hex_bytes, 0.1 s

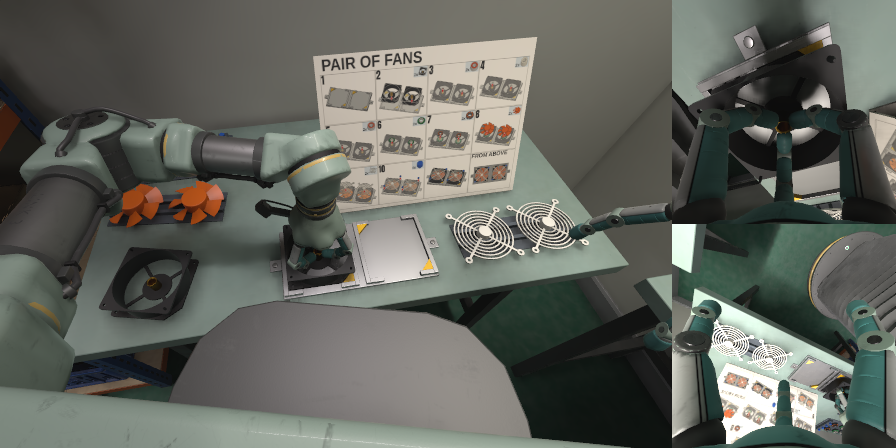R 376 349 169, 0 100 0, -99 0 -15, 142, tips 0 -82 147, 71 41 147, -71 41 147. L -35 523 298, -3 100 1, -31 -2 95, 14, tips 0 15 132, 14 -7 132, -13 -7 132. Base. Camera 545, 0 82 58, 100 0 0

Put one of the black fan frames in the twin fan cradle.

800800800800800800000800800800800800800800800800800800800800800800FFF800800800800800800800800800800800800
